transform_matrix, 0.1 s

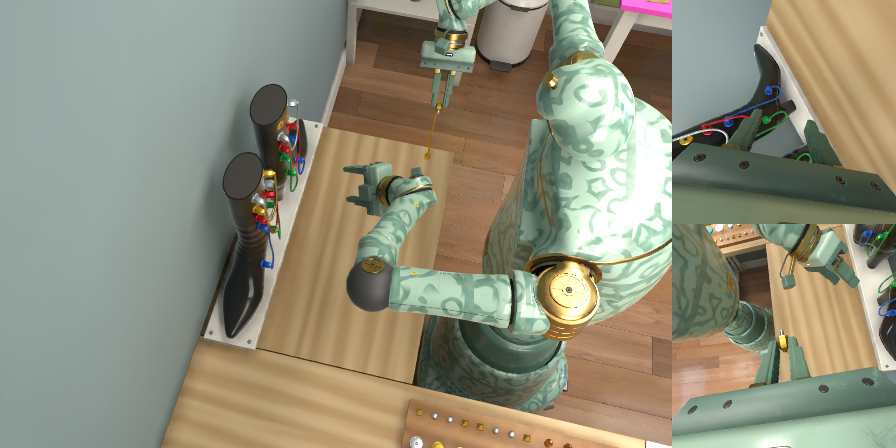R 318 -240 314, -5 57 -82, 100 7 -1, 14. L 476 -73 169, 71 -36 -61, -27 66 -70, 60. Base. Camera 348 730 1459, 9 -47 -88, -97 -22 2
right matrix: -0.053 0.998 -0.045 0.318 0.821 0.070 0.566 -0.240 0.568 -0.007 -0.823 0.314; gripper: 0.014
left matrix: -0.650 -0.268 0.711 0.476 -0.663 0.658 -0.358 -0.073 -0.371 -0.704 -0.605 0.169; gripper: 0.060
base: 0.000 0.000 0.000

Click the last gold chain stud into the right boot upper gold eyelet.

right matrix: 0.171 0.978 0.119 0.351 0.803 -0.208 0.559 -0.217 0.571 0.000 -0.821 0.319; gripper: 0.000
left matrix: -0.713 -0.052 0.699 0.465 -0.439 0.810 -0.388 -0.067 -0.546 -0.584 -0.601 0.151
